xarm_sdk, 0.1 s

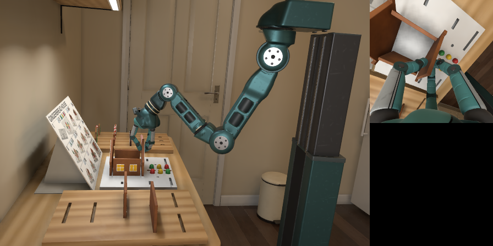R 510 -84 116, 6 -14 -99, -98 -18 -3, 5, tips 0 -17 153, 7 4 154, -7 4 152. Base. Camera 350 1161 513, 1 -97 -22, -100 -3 7
arm.set_servo_cartesian([509.9, -84.1, 116.3, -178.1, -8.6, -79.8])
arm.set_gripper_position(30)
arm.move_thumb(0.0, -17.4, 152.9)
arm.move_index(6.6, 3.8, 153.8)
arm.move_middle(-6.8, 3.9, 152.2)
base.move(0.0, 0.0, 0.0)

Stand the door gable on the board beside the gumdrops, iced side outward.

arm.set_servo_cartesian([509.7, -84.1, 116.7, -178.1, -8.6, -79.8])
arm.set_gripper_position(47)
arm.move_thumb(0.0, -18.8, 152.0)
arm.move_index(8.4, 5.0, 152.8)
arm.move_middle(-8.6, 5.1, 151.2)
base.move(0.1, 0.0, 0.0)
